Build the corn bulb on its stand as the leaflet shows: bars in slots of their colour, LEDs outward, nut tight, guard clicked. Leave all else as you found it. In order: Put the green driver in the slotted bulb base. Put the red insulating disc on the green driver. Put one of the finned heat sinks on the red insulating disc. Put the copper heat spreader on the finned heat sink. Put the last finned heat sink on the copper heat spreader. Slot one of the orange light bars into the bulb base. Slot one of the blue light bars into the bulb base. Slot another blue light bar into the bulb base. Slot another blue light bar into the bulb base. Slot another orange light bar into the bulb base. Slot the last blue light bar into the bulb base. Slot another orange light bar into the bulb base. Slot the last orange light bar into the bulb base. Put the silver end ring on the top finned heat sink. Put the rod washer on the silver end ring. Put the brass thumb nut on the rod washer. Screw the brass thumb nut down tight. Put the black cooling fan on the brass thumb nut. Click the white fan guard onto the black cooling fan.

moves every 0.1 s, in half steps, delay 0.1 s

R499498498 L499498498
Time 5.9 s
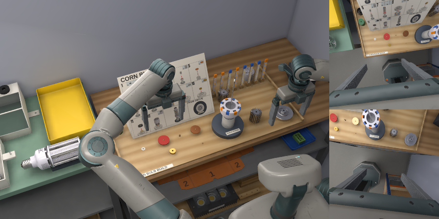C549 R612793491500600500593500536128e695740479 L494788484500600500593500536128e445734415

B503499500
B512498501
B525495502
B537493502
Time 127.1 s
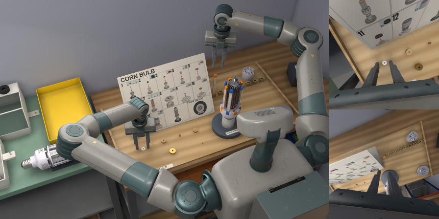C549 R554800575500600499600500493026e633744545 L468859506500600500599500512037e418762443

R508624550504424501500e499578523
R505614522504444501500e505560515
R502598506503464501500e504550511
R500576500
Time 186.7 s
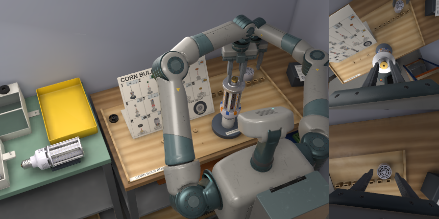C549 R601848619500600500599500512081e650775549 L567785537500600499599500517038e500719485

L499498498500342500500
L499496498500342500500e544456466
L499498496500360500500
L499498496501442502500e501508508
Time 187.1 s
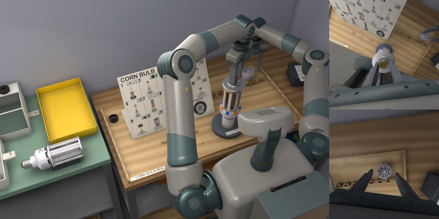C549 R601848619500600500599500512081e650775549 L567785537500600499549501587038e505711479

L499498496500536500475
L497500499499612498500
L496498499501646497500e463562546
L496498501501656497500
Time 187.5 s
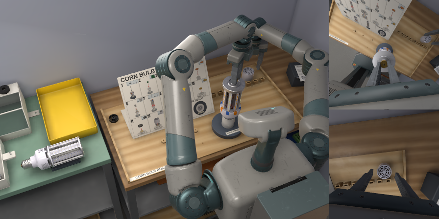C549 R601848619500600500599500512081e650775549 L567785537500600498561501579023e504713481

L496498501501660497500e477556537
L499498503501660497500
L499498503501660497500e486552534
L499498504501660497500
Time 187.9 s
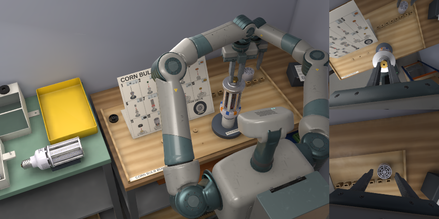C549 R601847619500600500599500512081e650775549 L567785537499600498600501503023e499722487

L501498504501660496500e489550529
L503498503501660496500
L503498503501660496500e491546524
L504498501501660496500
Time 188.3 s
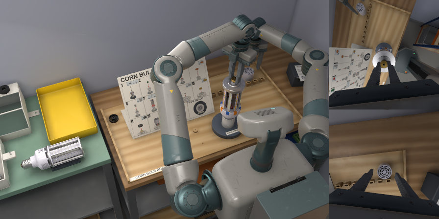C549 R601847619500600500599500512081e650775549 L566785537499600498566500425023e497729491

L504498501500660494500
L506498500498660494500e497548522
L506498498498660494500
L506498498498660494500e502540518
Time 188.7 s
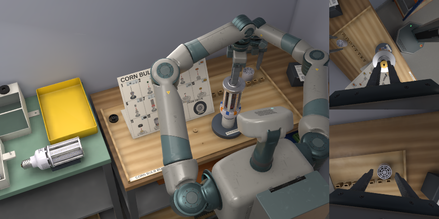C549 R601848619500600500599500512081e650775549 L566785537499600499483499401023e496736495

L505498496499660496500
L505498496499658496500
L504498494499656496500e506538517
L504498494497654497500
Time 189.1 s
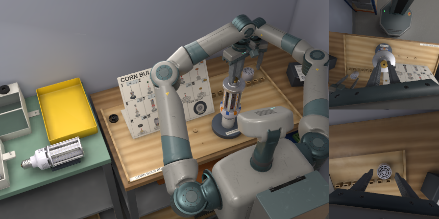C549 R602848619500600500599500512081e651775549 L566785538499600500413499450023e496742497

L504498492497654497500
L502498493497654497500e506532513
L502498493497652497500
L500498494497620497500
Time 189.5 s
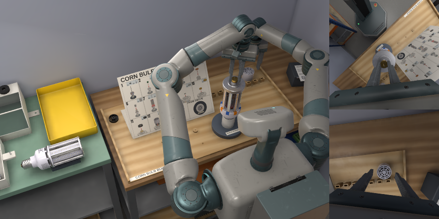C549 R602848619500600500599500512081e651775549 L567785538499600500405499532023e497747500

L500498494499574498500
hold
L498498494499512498500
hold
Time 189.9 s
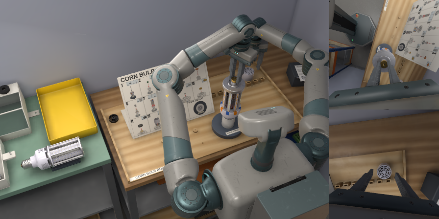C549 R602848619500600500599500512081e651775549 L567785538499600500426500567023e498750501

hold
L499498496500500500500
hold
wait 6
L499496496499456498515e492456484
